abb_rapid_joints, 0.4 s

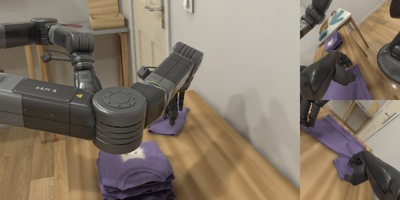R joints 86 36 -73 80 101 -68 -42, 571 -111 45, 1 0 -100, 16 99 0, 32, tips 15 24 124, 21 70 125, 4 70 126, -12 71 121, -28 73 109. L joints 93 37 -88 120 96 -56 -20, 357 6 47, 0 0 -100, 17 99 0, 31, tips 15 -24 124, 21 -70 125, 4 -70 125, -13 -71 121, -28 -73 109. Torso joints 180. Base. Camera 147 -993 489, 36 86 -37, 91 -40 -5
T_ROB_R: MoveAbsJ [86.0,36.1,-73.1,80.2,101.1,-68.0,-42.3], vmax, fine, tool0;
T_ROB_R: g_MoveTo 31.6;
T_ROB_R: Set_thumb [15.1,23.7,124.3];
T_ROB_R: Set_index [20.8,70.4,125.5];
T_ROB_R: Set_middle [4.3,70.3,125.7];
T_ROB_R: Set_ring [-12.4,70.5,121.4];
T_ROB_R: Set_little [-27.6,73.3,109.4];
T_ROB_L: MoveAbsJ [92.7,37.0,-87.7,120.1,96.2,-55.9,-20.3], vmax, fine, tool0;
T_ROB_L: g_MoveTo 31.2;
T_ROB_L: Set_thumb [14.8,-23.7,124.1];
T_ROB_L: Set_index [20.9,-69.9,125.3];
T_ROB_L: Set_middle [4.4,-69.9,125.1];
T_ROB_L: Set_ring [-12.5,-71.2,121.2];
T_ROB_L: Set_little [-27.8,-72.9,108.8];
Set_torso [180.0];
Set_base [0.0,0.0,0.0];

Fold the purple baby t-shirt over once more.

T_ROB_R: MoveAbsJ [84.6,35.9,-73.2,79.9,100.5,-66.9,-43.0], vmax, fine, tool0;
T_ROB_R: g_MoveTo 32.1;
T_ROB_R: Set_thumb [15.1,23.5,124.1];
T_ROB_R: Set_index [20.8,70.5,125.5];
T_ROB_R: Set_middle [4.3,70.7,125.9];
T_ROB_R: Set_little [-27.5,73.2,109.4];
T_ROB_L: MoveAbsJ [91.2,36.8,-88.6,119.6,94.4,-55.0,-20.7], vmax, fine, tool0;
T_ROB_L: g_MoveTo 31.3;
T_ROB_L: Set_thumb [15.0,-23.6,124.1];
T_ROB_L: Set_index [21.7,-70.1,125.3];
T_ROB_L: Set_middle [4.4,-69.8,125.1];
T_ROB_L: Set_ring [-13.0,-71.6,121.8];
T_ROB_L: Set_little [-27.7,-72.7,108.8];
Set_base [-0.1,-0.1,0.0];
